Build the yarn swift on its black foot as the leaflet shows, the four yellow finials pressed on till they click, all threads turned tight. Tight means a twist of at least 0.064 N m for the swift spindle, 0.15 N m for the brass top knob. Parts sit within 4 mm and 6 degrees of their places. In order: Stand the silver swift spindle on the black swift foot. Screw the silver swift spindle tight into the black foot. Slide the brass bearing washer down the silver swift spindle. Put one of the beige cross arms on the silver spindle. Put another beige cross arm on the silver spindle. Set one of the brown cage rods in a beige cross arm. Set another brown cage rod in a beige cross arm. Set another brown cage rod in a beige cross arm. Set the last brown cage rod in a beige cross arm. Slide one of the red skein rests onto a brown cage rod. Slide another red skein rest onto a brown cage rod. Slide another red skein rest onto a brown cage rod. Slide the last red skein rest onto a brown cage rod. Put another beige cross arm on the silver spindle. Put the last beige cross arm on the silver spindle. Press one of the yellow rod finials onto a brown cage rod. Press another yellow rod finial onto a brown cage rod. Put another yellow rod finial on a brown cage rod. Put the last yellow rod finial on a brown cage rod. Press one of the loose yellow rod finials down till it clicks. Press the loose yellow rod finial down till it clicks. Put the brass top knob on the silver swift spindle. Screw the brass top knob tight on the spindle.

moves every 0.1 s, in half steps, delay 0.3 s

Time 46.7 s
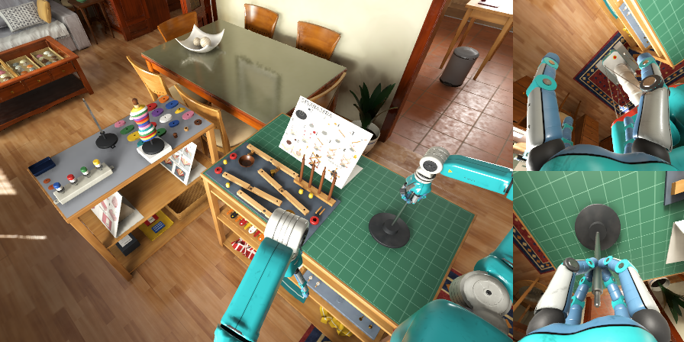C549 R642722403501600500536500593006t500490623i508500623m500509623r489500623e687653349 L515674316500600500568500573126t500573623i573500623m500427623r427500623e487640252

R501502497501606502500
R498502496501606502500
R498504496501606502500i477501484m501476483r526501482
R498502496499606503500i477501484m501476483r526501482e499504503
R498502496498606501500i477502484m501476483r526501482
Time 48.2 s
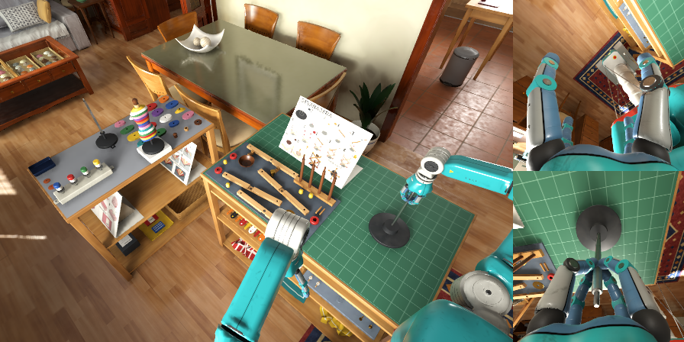C549 R643722403500600500469500405006t500490623i508500623m500509623r489500623e687652349 L515674316500600500568500573126t500573623i573500623m500427623r427500623e487640252

R496504502501606502500i477503484m501476484r526502482e502504499
R496504502501606502500i478503484m501476484r526503482
R496504502501606502500i478503484m501477484r526503482
R498504501501606502500i478503485m502477484r526503482
R498504501501598502500i478503485m502477484r526503482
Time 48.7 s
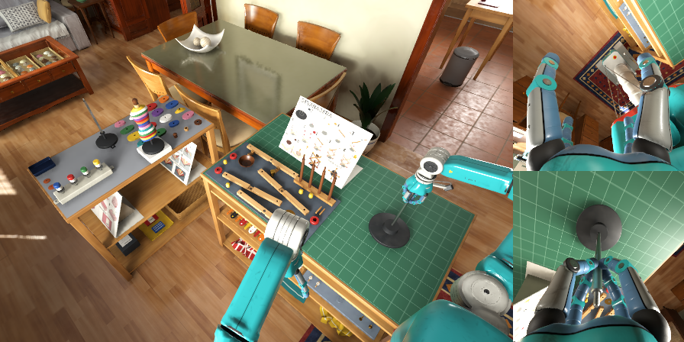C549 R642722403501600500406501466006t500490623i508500623m500509623r489500623e687652349 L515674316500600500568500573126t500573623i573500623m500427623r427500623e487640252

R499504503499562503500i478503485m502477484r527503482
R499504503501522502500i478503485m502477484r527503482
R499504503500504500500i478503485m502477484r527503482
Ri478503485m502477484r527503482
Ri478503485m502477484r527503481
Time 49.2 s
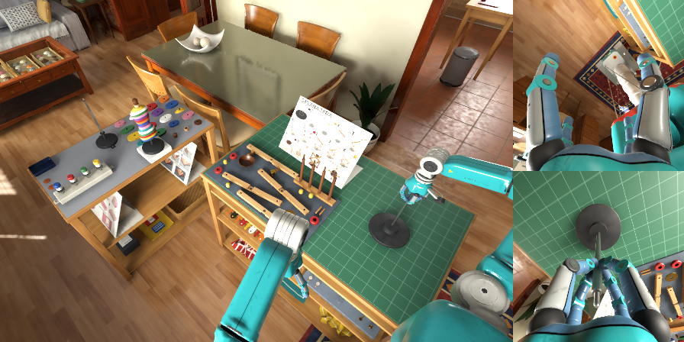C549 R642722403500600500409500541006t500490623i508500623m500509623r489500623e687652349 L515674316500600500568500573126t500573623i573500623m500427623r427500623e487640252

R500502500500500500500i478503485m502477484r527503482
Ri478503485m502477484r527503482
Ri478503485m502476484r527503481
Ri478503485m502476484r527503481
Rt500516490i481502488m502479487r523502485
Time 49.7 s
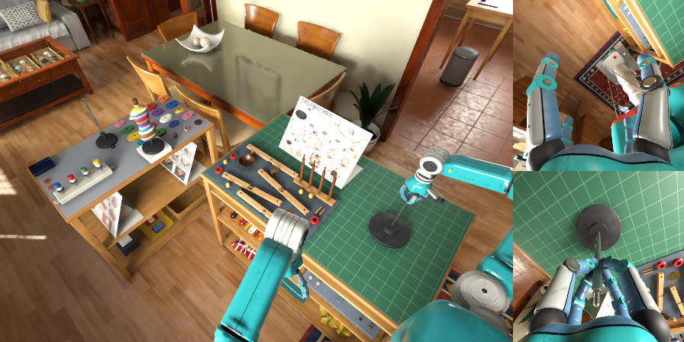C549 R642722403500600500409501542006t500490623i508500623m500509623r489500623e687652349 L515674316500600500568500573126t500573623i573500623m500427623r427500623e487640252

Rt500507496i492501495m501491495r511501494
Rt500499500i501500500m500501500r499500500
Rt500498500i502500500m500502500r498500500
Rt500497500i503500500m500503500r497500500
Rt500497500i503500500m500504500r497500500
Rt500491500i510500500m500509500r492500500
Rt500493500i509500500r494500500
R502502499
hold
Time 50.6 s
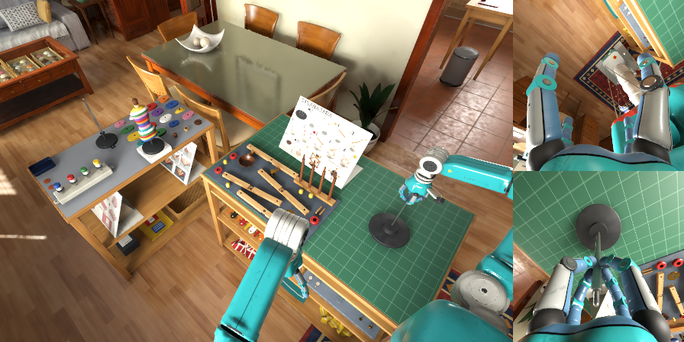C549 R642722403500600500409501542013t500486623i512500623m500513623r485500623e687652349 L515674316500600500568500573126t500573623i573500623m500427623r427500623e487640252

R502502499500496500500
R500502500500462500500
R500502500500422500500
R500502500500400500500
R501502497502396499500
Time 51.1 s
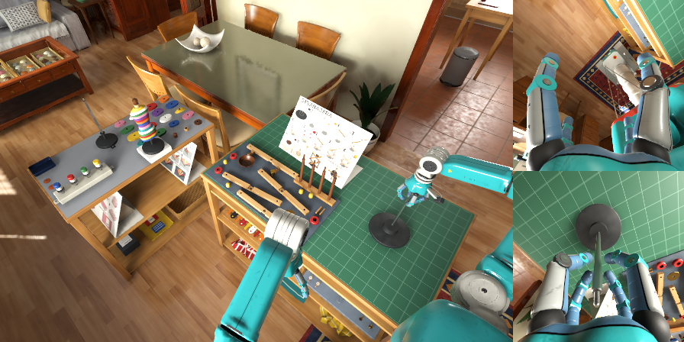C549 R642722403500600500409501541028t500479623i520500623m500520623r480500623e686652349 L515674316500600500568500573126t500573623i573500623m500427623r427500623e487640252

R501502497502394499500
R502502499500394500500
R500502500499394498500e503506501
R500502500499394498500
R500500500500394500500
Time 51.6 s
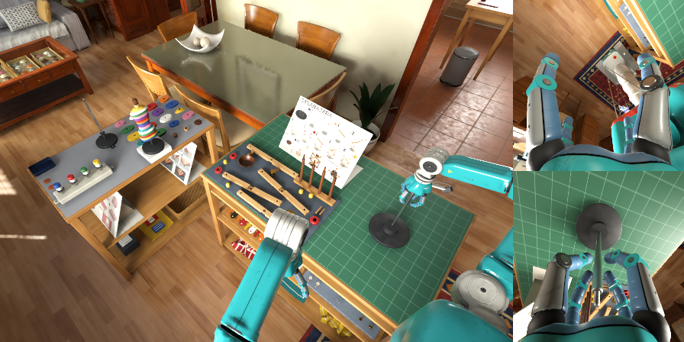C549 R642722403500600500410500456028t500479623i521500623m500520623r479500623e687651349 L515674316500600500568500573126t500573623i573500623m500427623r427500623e487640252

R501502497500396500500
R501502497502394499500
R502502499502394499500
R502500499499394498500e502506499
R502500499499394498500
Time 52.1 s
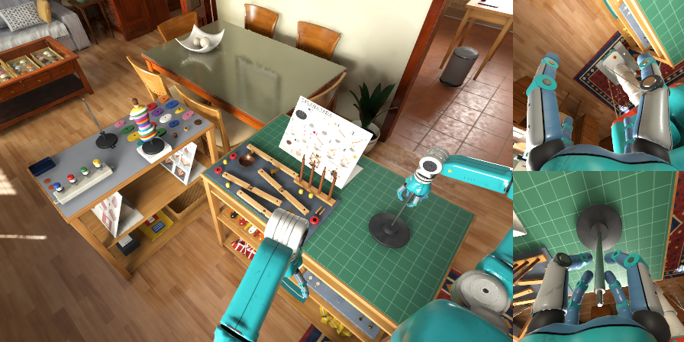C549 R642722403500600500498500400028t500479623i521500623m500520623r479500623e687652349 L515674316500600500568500573126t500573623i573500623m500427623r427500623e487640252

R500502500500394500500
R502502499500394500500
R502502499500394500500
R502502499500394500500
R500502500501394497500e503506501
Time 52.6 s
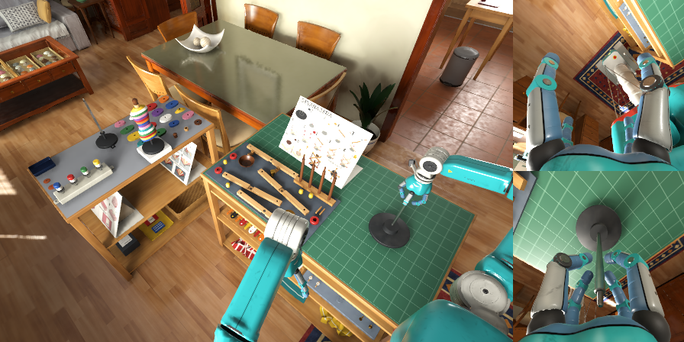C549 R642722403500600500577500436028t500479623i521500623m500520623r479500623e687652349 L515674316500600500568500573126t500573623i573500623m500427623r427500623e487640252

R500502500501394497500
R499502498500394500500
R501502497500394500500
R502500499499394498500
R502502499499396498500
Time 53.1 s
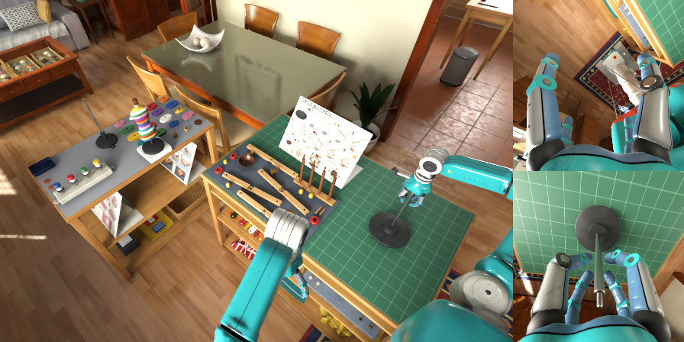C549 R642722403500600500595499530028t500479623i521500623m500520623r479500623e687653349 L515674316500600500568500573126t500573623i573500623m500427623r427500623e487640252

R502502499500394500500e502506499
R501502497500394500500
R501502497499394498500
R502502499499398498500
R500502500500430500500
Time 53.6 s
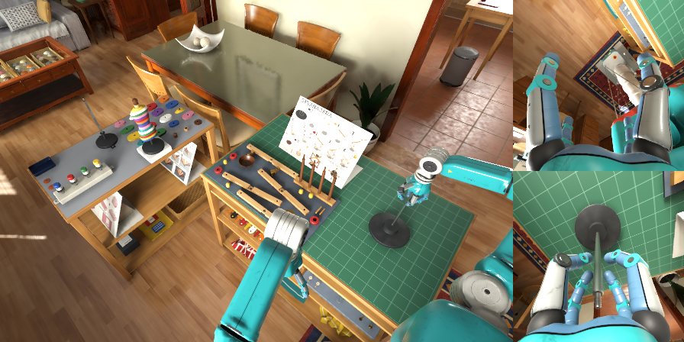C549 R642722403500600500526500597028t500479623i521500623m500520623r479500623e687653349 L515674316500600500568500573126t500573623i573500623m500427623r427500623e487640252

hold
hold
R502500499500500500500
hold
Rt500503500i498500500m500498500r503500500
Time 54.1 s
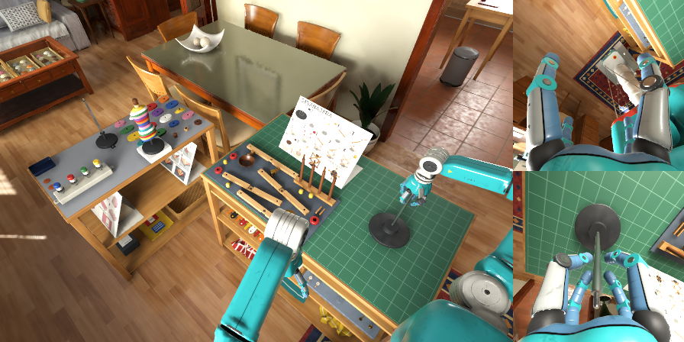C549 R642722403500600500457500590028t500479623i521500623m500520623r479500623e687653349 L515674316500600500568500573126t500573623i573500623m500427623r427500623e487640252

Rt500505500i495500500m500495500r506500500
Rt500505500
Rt500505500i495500500m500495500r506500500
Rt500505500i495500500m500495500r506500499
Rt500505500i495500500m500495500r506500499
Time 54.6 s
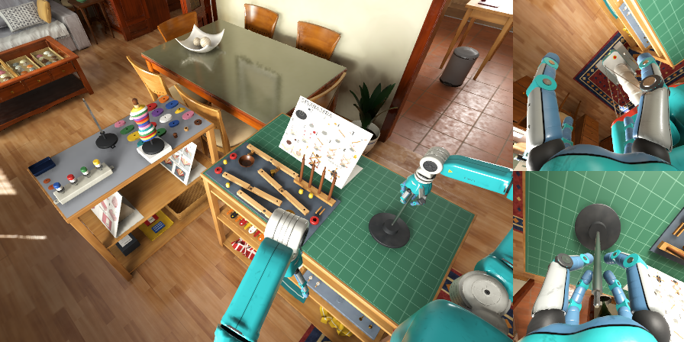C549 R642722403500600500457500590024t500482623i519500623m500519623r482500624e687653349 L515674316500600500568500573126t500573623i573500623m500427623r427500623e487640252

Rt500505500i495500500m500495500r506500500
Rt500500499i495500500m500495500r501500500
Ri495500500m500495500r500500499
Rt500504498i497500498m500497498r506500497
Rt500511495i488500493m500488493r516500492
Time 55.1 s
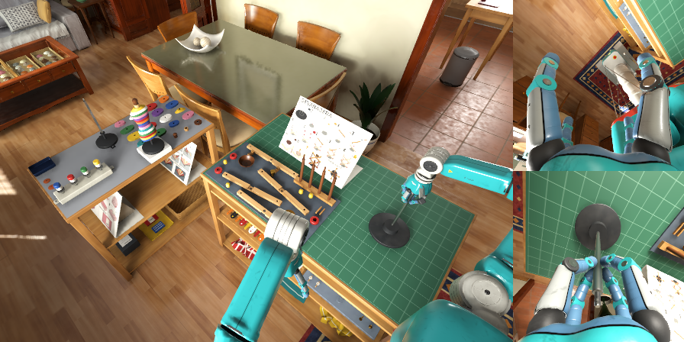C549 R642722403500600500457500590010t500488624i512500623m500512623r488500624e687653349 L515674316500600500568500573126t500573623i573500623m500427623r427500623e487640252

Rt500516492i482500488m500482488r523500487
R499502498500502500500t500514493
R499502498500536500500r521500488
R500502500500578500500
R500502500501600502500e504504498
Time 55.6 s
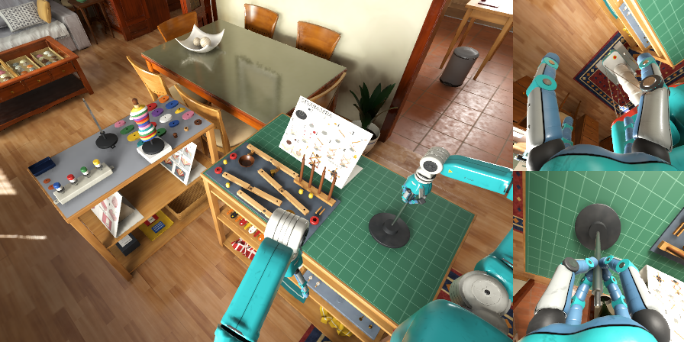C549 R642722403500600500457500590007t500489623i509500623m500509623r489500624e687653349 L515674316500600500568500573126t500573623i573500623m500427623r427500623e487640252

R499502498501606502500
R499502498501606502500
R499502498501606502500t500515491i481499487m499480487r523499485
R499502498501604502500t500517490i479499486m499478485r526499483
R499502498499604503500t500518489i477499484m499476483r528499481
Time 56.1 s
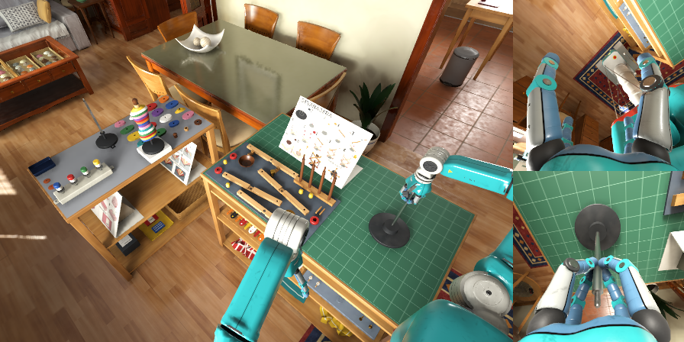C549 R642722403500600500523500597006t500490623i509500623m500509623r489500624e687653349 L515674316500600500568500573126t500573623i573500623m500427623r427500623e487640252

R499502498499606503500m499476483
R498502496500606500500m499476483r527499481e502504499
R498502496500606500500m499476483
R498502496501606502500
R496502497501606502500
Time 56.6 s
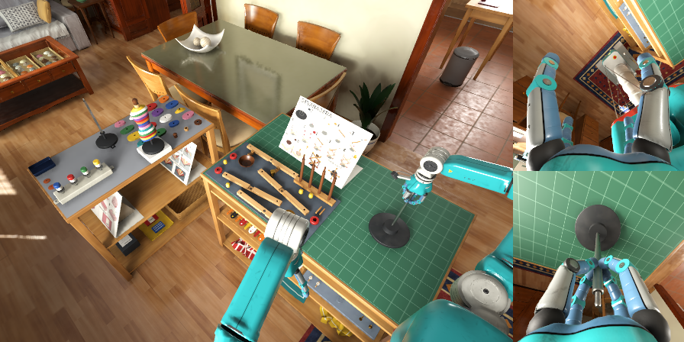C549 R642722403500600500594500533006t500490623i509500623m500509623r489500624e687652349 L515674316500600500568500573126t500573623i573500623m500427623r427500623e487640252

R496502497501606502500
R496502497501606502500
R496502497501606502500
R497502499501606502500e501504502
R496502500501606502500
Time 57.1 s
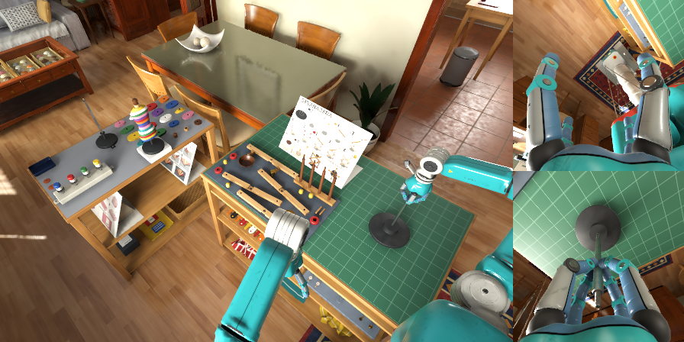C549 R642722403500600500579500439006t500490623i509500623m500509623r490500624e687652349 L515674316500600500568500573126t500573623i573500623m500427623r427500623e487640252

R496502500501606502500
R496502500499606503500
R496502500499604503500
R496502500500604500500
R496502502500604500500e499504503
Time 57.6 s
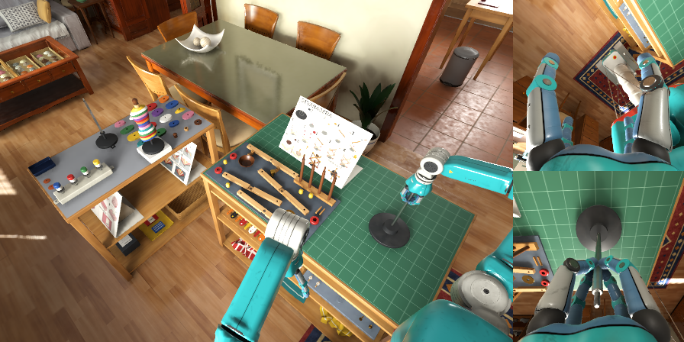C549 R642722403500600500491501400006t500490623i509500623m500509623r490500624e687652349 L515674316500600500568500573126t500573623i573500623m500427623r427500623e487640252

R498502501501606502500i477499483m499476483r527499481
R498502501501606502500i477499483m499476483r527499481
R498502501501606502500i477499483m499476483r527499481
R498502501501606502500i477499484m499477484r527499482
R498502501501602502500i477499484m499477484r527499482
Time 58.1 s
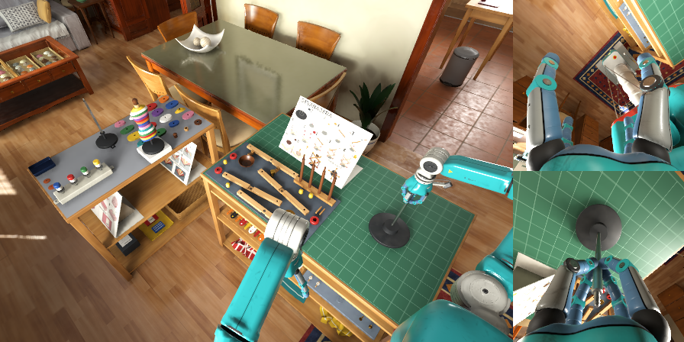C549 R642722403500600500412500453006t500490623i509500622m500509623r490500624e687652349 L515674316500600500568500573126t500573623i573500623m500427623r427500623e487640252

R498502501500570500500i477499484m498477483r527499481
R500502500500528500500i477499484m498477483r527499481
Ri477499484m498477483r527499481
Ri477499484m498477483r527499481
Rt500514492i483499489m498483489r521499487
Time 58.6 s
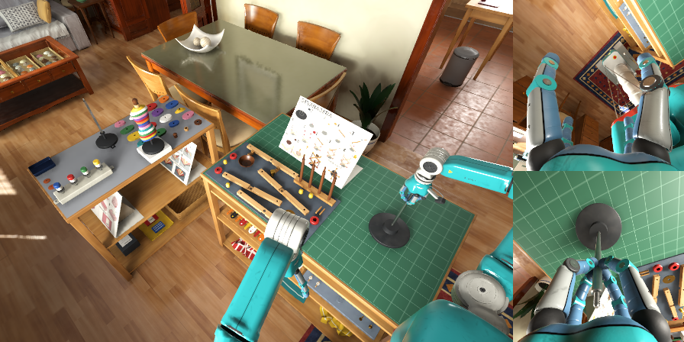C549 R642722403501600500408500539006t500490623i509500622m500509623r489500624e686651349 L515674316500600500568500573126t500573623i573500623m500427623r427500623e487640252

Rt500506497i493499496m499492496r509499496
Rt500499500i501500500m500501500r499500500
Rt500498500i502500500m500502500r498500500
R500504500t500497500i502500500m500503500r497500500
Rt500497499i503500499m500503499r497500499
Rt500491499i509500500m500509500r492500499
hold
